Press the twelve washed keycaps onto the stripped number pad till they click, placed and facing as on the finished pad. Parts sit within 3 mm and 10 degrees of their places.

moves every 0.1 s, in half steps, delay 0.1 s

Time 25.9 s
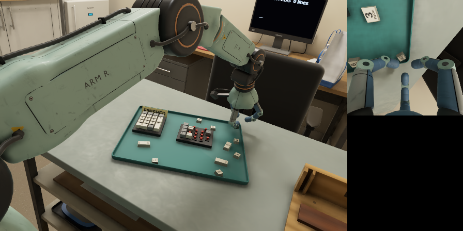C529 R574604441522595524559468574029t500478633i519512632m481511633e502519368

hold
hold
R499502503
R498504505
R498504505
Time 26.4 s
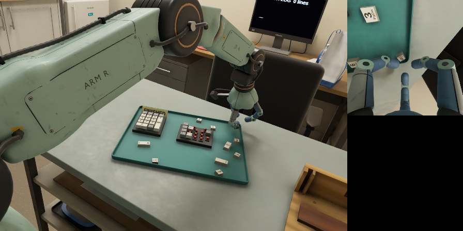C529 R574605441522595524559468574029t500478633i519512632m481511633e502519368

hold
hold
hold
Rt500513505i492494502m509495502
Rt500516502i489493497
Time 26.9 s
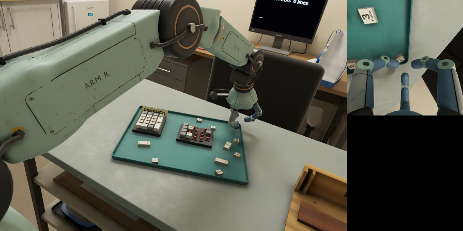C529 R574605442522595524559468574028t500478633i519512632m481511633e502520368

Rt500522492i485491488m509495502
Rt500525485i485492488m509495502
Rt500523483i487492487m509495501
Rt500522482i488491487m509495501
